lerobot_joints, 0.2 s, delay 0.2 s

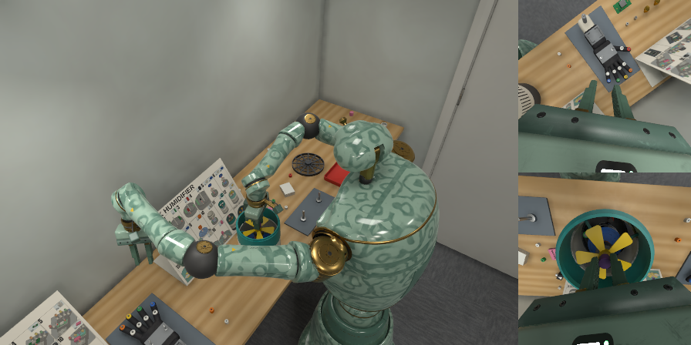R joints 113 -11 -102 85 -102 92 -131, 377 132 214, 2 0 -100, -29 96 0, 20. L joints 123 49 -115 59 147 -139 11, 518 502 321, -22 26 -94, 74 67 1, 28. Torso joints 322. Base. Camera -170 737 1251, 47 -54 -69, -79 -61 -6
{"right_j1.pos": 113.2, "right_j2.pos": -11.4, "right_j3.pos": -101.6, "right_j4.pos": 84.8, "right_j5.pos": -101.6, "right_j6.pos": 92.3, "right_j7.pos": -131.4, "right_grip.pos": 19, "left_j1.pos": 123.2, "left_j2.pos": 48.7, "left_j3.pos": -115.2, "left_j4.pos": 59.4, "left_j5.pos": 146.5, "left_j6.pos": -139.3, "left_j7.pos": 10.8, "left_grip.pos": 26, "t1.pos": 322.5, "forward.pos": 0.0, "left.pos": 0.0, "turn_left.pos": 0.0}

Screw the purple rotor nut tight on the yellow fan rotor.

{"right_j1.pos": 113.1, "right_j2.pos": -12.0, "right_j3.pos": -101.9, "right_j4.pos": 83.6, "right_j5.pos": -101.5, "right_j6.pos": 92.2, "right_j7.pos": -132.3, "right_grip.pos": 0, "left_j1.pos": 123.1, "left_j2.pos": 48.6, "left_j3.pos": -115.1, "left_j4.pos": 59.0, "left_j5.pos": 146.5, "left_j6.pos": -139.2, "left_j7.pos": 10.5, "left_grip.pos": 26, "t1.pos": 322.3, "forward.pos": 0.0, "left.pos": 0.1, "turn_left.pos": 0.0}
